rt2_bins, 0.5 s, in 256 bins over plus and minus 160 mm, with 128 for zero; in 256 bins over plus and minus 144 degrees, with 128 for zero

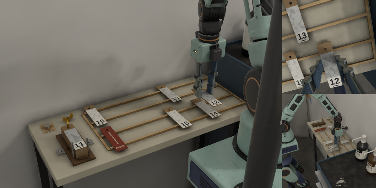R 443 -143 73, 0 -1 -100, 0 -100 1, 35. Base. Camera -452 579 738, 76 -41 -51, -48 -88 -1

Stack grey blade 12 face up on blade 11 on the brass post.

0 132 222 137 128 128 128 207 128 128 128
